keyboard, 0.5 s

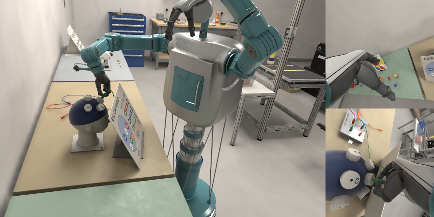R -246 529 1135, 17 87 -46, 39 37 84, 1, tips 18 35 106, 19 56 108, 6 45 63. L 73 146 854, 0 100 0, 73 0 68, 96, tips 15 12 123, 21 -106 124, 4 -106 125. Base. Camera 793, 4 45 89, 100 -8 0

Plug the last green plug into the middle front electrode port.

R> a6 f5 s1 l1 x1
